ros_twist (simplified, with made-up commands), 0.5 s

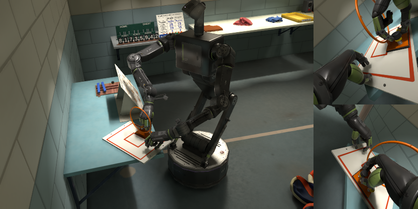R 538 21 768, 8 5 -100, 87 49 9, 24, tips 15 28 124, 24 66 125, 6 66 125, -9 40 66, -21 39 59. L 631 137 739, 26 -32 -91, -57 71 -41, 30, tips 15 -25 124, 24 -69 125, 6 -70 125, -10 -40 66, -22 -39 59. Base. Camera 1428 1037 1724, -59 -62 -51, -70 71 -6

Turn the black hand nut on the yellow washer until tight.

right_twist: {linear: {x: -0.002, y: 0.000, z: -0.002}, angular: {x: 0.10, y: 0.08, z: -1.30}}
right_gripper: {position: 0.002}
right_thumb: {thumb_x: 0.003, thumb_y: 0.022, thumb_z: -0.008}
right_index: {index_x: -0.001, index_y: -0.009, index_z: -0.003}
right_middle: {middle_x: -0.001, middle_y: -0.011, middle_z: -0.005}
right_ring: {ring_x: 0.000, ring_y: 0.001, ring_z: -0.005}
right_little: {little_x: 0.000, little_y: 0.000, little_z: -0.003}
left_twist: {linear: {x: 0.000, y: 0.000, z: 0.000}, angular: {x: 0.00, y: 0.00, z: 0.00}}
left_gripper: {position: 0.042}
left_thumb: {thumb_x: 0.000, thumb_y: 0.000, thumb_z: 0.000}
left_index: {index_x: 0.000, index_y: 0.000, index_z: 0.000}
left_middle: {middle_x: 0.000, middle_y: 0.000, middle_z: 0.000}
left_ring: {ring_x: 0.000, ring_y: 0.000, ring_z: 0.000}
left_little: {little_x: 0.000, little_y: 0.000, little_z: 0.000}
cmd_vel: {linear: {x: 0.000, y: 0.000}, angular: {z: 0.000}}
